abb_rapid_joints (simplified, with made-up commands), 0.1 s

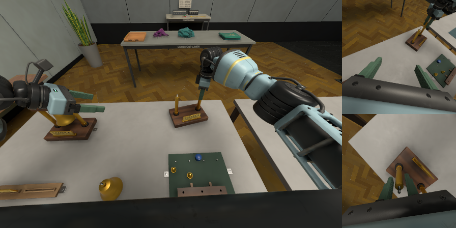R joints 104 15 -76 42 -103 93 137, 665 -196 960, 0 0 -100, -94 35 0, 30. L joints 55 60 -15 124 -97 72 -2, 489 261 1085, 53 -55 -65, -72 -70 1, 90. Torso joints 452. Base. Camera 166 -4 1365, 67 -3 -74, -4 -100 0
T_ROB_R: MoveAbsJ [104.5,14.6,-76.2,42.3,-103.2,93.2,137.1], v10, fine, tool0;
T_ROB_R: g_MoveTo 30.4;
T_ROB_L: MoveAbsJ [54.9,60.4,-14.6,123.9,-97.4,72.0,-1.6], v10, fine, tool0;
T_ROB_L: g_MoveTo 89.9;
Set_torso [451.9];
Set_base [0.0,0.0,0.0];

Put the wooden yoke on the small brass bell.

T_ROB_R: MoveAbsJ [106.8,14.7,-75.7,42.7,-102.4,95.8,137.4], v150, fine, tool0;
T_ROB_L: MoveAbsJ [54.9,60.4,-14.5,123.9,-97.4,72.0,-1.6], v10, fine, tool0;
Set_base [0.1,0.0,0.0];
